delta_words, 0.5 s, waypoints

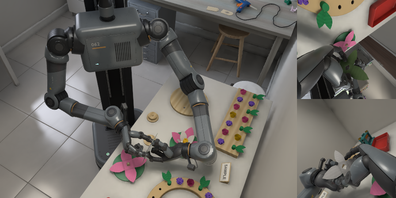R 0 931 550, 93 15 -33, -31 -11 -94, 38, tips 17 9 123, 27 83 125, 6 44 75, -13 40 67. L 3 926 554, -90 -33 30, 34 -94 -2, 22, tips 17 -20 108, 26 -73 108, 6 -44 67, -13 -42 60. Base. Camera 1069, 0 75 66, 100 0 0

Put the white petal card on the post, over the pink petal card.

R right 0 close 12t500509500i499493500m500500497r500500498 L right 0 close 3t501498500i500502499m500500500r500501501 B500500500
